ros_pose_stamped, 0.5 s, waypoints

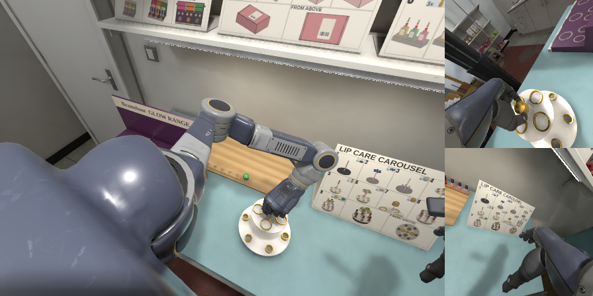R 480 -116 376, 0 0 -100, 100 0 0, 96, tips 15 -12 123, 21 106 124, 4 106 125, -13 107 122, -28 104 102. L 398 187 197, 0 0 -100, 99 -10 0, 13, tips 15 -27 124, 15 -65 125, 6 -45 63, -10 -42 56, -22 -41 51. Base. Head 51 46. Camera 87 63 788, 44 54 -72, 77 -63 0
right_pose: {position: {x: 0.4797, y: -0.1164, z: 0.3761}, orientation: {x: -0.707, y: -0.707, z: 0.001, w: 0.000}}
right_gripper: {position: 0.0960}
right_thumb: {thumb_x: 0.0150, thumb_y: -0.0120, thumb_z: 0.1231}
right_index: {index_x: 0.0211, index_y: 0.1056, index_z: 0.1242}
right_middle: {middle_x: 0.0040, middle_y: 0.1063, middle_z: 0.1253}
right_ring: {ring_x: -0.0125, ring_y: 0.1067, ring_z: 0.1216}
right_little: {little_x: -0.0281, little_y: 0.1044, little_z: 0.1022}
left_pose: {position: {x: 0.3976, y: 0.1869, z: 0.1966}, orientation: {x: -0.742, y: -0.670, z: 0.001, w: 0.001}}
left_gripper: {position: 0.0132}
left_thumb: {thumb_x: 0.0151, thumb_y: -0.0271, thumb_z: 0.1243}
left_index: {index_x: 0.0154, index_y: -0.0654, index_z: 0.1254}
left_middle: {middle_x: 0.0063, middle_y: -0.0452, middle_z: 0.0626}
left_ring: {ring_x: -0.0103, ring_y: -0.0424, ring_z: 0.0557}
left_little: {little_x: -0.0218, little_y: -0.0415, little_z: 0.0509}
base: {forward: 0.0000, left: 0.0000, turn_left: 0.000}
head: {pan: 0.883, tilt: 0.797}

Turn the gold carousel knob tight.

right_pose: {position: {x: 0.4794, y: -0.1164, z: 0.3764}, orientation: {x: -0.707, y: -0.707, z: 0.001, w: 0.000}}
left_pose: {position: {x: 0.3977, y: 0.1879, z: 0.1961}, orientation: {x: -0.809, y: -0.588, z: 0.000, w: 0.002}}
left_gripper: {position: 0.0000}
left_thumb: {thumb_x: 0.0168, thumb_y: -0.0446, thumb_z: 0.1200}
left_index: {index_x: 0.0182, index_y: -0.0484, index_z: 0.1200}
left_middle: {middle_x: 0.0063, middle_y: -0.0444, middle_z: 0.0632}
left_ring: {ring_x: -0.0106, ring_y: -0.0427, ring_z: 0.0554}
left_little: {little_x: -0.0214, little_y: -0.0414, little_z: 0.0508}
